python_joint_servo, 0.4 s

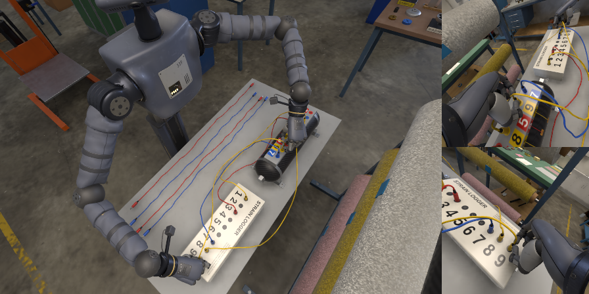R joints 8 51 -7 85 78 -58 -20, 507 -397 91, -7 25 -97, 95 31 1, 0, tips 17 36 105, 19 53 107, 6 45 62, -10 43 56, -22 42 51. L joints 74 53 -91 103 87 -40 9, 515 132 196, -17 -20 -97, -74 67 -1, 6, tips 17 -32 106, 18 -63 108, 6 -43 74, -10 -40 66, -22 -39 59. Torso joints 818. Base. Camera 661 -359 978, -38 37 -85, 78 63 -8
right.servo_j([0.135, 0.884, -0.124, 1.479, 1.353, -1.010, -0.358])
right.gripper.move(0.000)
right.move_thumb(0.017, 0.036, 0.105)
right.move_index(0.019, 0.053, 0.107)
right.move_middle(0.006, 0.045, 0.062)
right.move_ring(-0.010, 0.043, 0.056)
right.move_little(-0.022, 0.042, 0.051)
left.servo_j([1.297, 0.920, -1.580, 1.796, 1.522, -0.705, 0.163])
left.gripper.move(0.006)
left.move_thumb(0.017, -0.032, 0.106)
left.move_index(0.018, -0.063, 0.108)
left.move_middle(0.006, -0.043, 0.074)
left.move_ring(-0.010, -0.040, 0.066)
left.move_little(-0.022, -0.039, 0.059)
torso.move(0.818)
base.move(0.000, 0.000, 0.000)

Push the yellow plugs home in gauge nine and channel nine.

right.servo_j([0.137, 0.866, -0.140, 1.456, 1.344, -1.004, -0.372])
right.move_thumb(0.020, 0.053, 0.097)
right.move_index(0.022, 0.038, 0.097)
right.move_middle(0.006, 0.045, 0.063)
right.move_little(-0.021, 0.042, 0.050)
left.servo_j([1.296, 0.909, -1.578, 1.777, 1.533, -0.710, 0.151])
left.gripper.move(0.007)
left.move_index(0.017, -0.063, 0.108)
left.move_middle(0.006, -0.044, 0.074)
left.move_little(-0.021, -0.039, 0.058)
